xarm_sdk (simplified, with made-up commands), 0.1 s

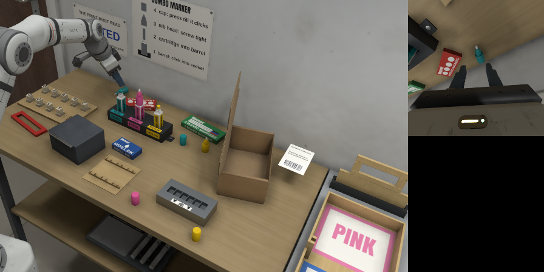R 778 -64 78, 34 -23 -91, 66 75 6, 42. Base. Camera -329 -614 819, 77 15 -63, 26 -96 9
arm.set_servo_cartesian([778.1, -63.7, 77.6, 176.2, 24.0, 137.3])
arm.set_gripper_position(328)
base.move(0.0, 0.0, 0.0)

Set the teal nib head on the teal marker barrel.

arm.set_servo_cartesian([789.8, -58.5, 54.1, 179.6, 25.7, 148.8])
